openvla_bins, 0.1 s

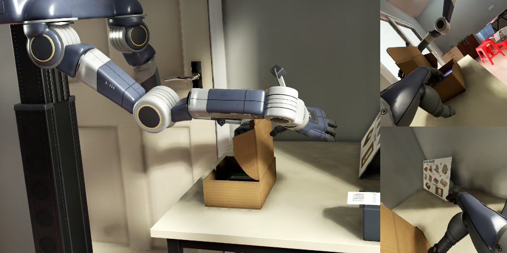R 278 11 1293, -11 40 91, 98 -11 17, 96, tips 15 -23 117, 21 117 117, 4 118 119, -12 118 115, -28 115 94. L 157 100 1576, -7 92 -39, 24 39 89, 77, tips 15 -3 125, 21 -96 125, 3 -95 124, -13 -92 121, -27 -91 108. Base. Camera 498, -7 -97 -21

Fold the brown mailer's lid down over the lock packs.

128 128 128 128 128 128 255 128 128 128 128 128 128 128 128 128 128 128 128 128 128 128 128 129 128 128 128 128 169 128 128 128 127 129 128 128 128 128 128 128 128 128 128 128 128 128 128
